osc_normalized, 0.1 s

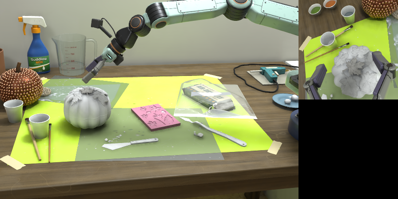R 142 665 158, 9 71 -69, 99 -13 0, 79. Camera -821 682 524, 89 -18 -42, -18 -98 4

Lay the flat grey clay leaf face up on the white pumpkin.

[-0.010, -0.076, 0.072, 0.000, 0.000, 0.000, -0.99]
